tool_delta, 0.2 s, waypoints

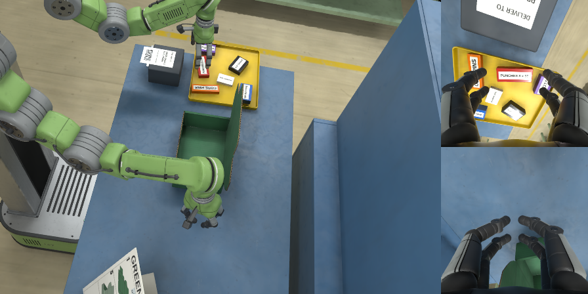R 100 1114 435, 8 100 -1, -90 8 43, 12, tips 19 -14 146, 18 14 146, -18 15 146, -18 -14 146. L 84 1157 1068, 0 100 0, -16 0 99, 95, tips 19 56 147, 18 -56 147, -18 -55 147, -18 55 147. Base. Camera 2064, 12 85 51, 99 -13 0

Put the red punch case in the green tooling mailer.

R500501499500500500501t500500500i500500500m500500500r500499500 L501500509500500500504t500503500i500497500m500496500r500504500 B500500500
